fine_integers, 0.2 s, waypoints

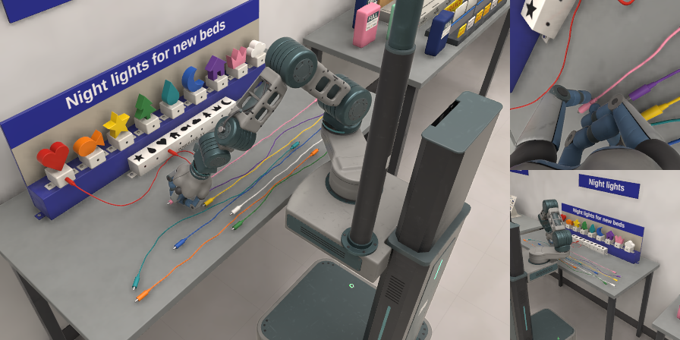R 439 308 25, 46 15 -87, -89 3 -46, 3, tips 0 -22 156, -16 0 128, 0 0 145, 22 0 96. Base. Camera -391 924 1056, 49 -56 -67, -75 -66 0
43934,30794,2495,-18915,18855,-3153,276,0,-2194,15639,-1591,0,12789,0,-18,14488,2231,0,9634,0,0,0

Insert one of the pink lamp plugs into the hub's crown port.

44331,29502,5366,-17973,20271,-3303,0,0,-817,14960,-1717,0,12710,0,-1151,13567,2340,0,9868,0,0,0
